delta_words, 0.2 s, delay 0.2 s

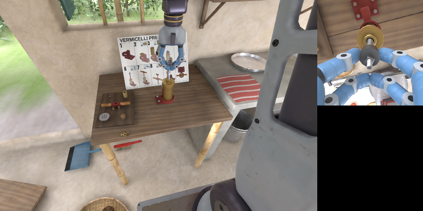R 45 290 505, -1 100 1, 100 1 -1, 20, tips 19 -18 146, 18 18 146, -18 5 142, -18 -6 142. Camera 568, 0 72 70, 100 0 0

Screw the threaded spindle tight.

R left 5 cw 15 close 15t499515494i500480492m500492497r500507497
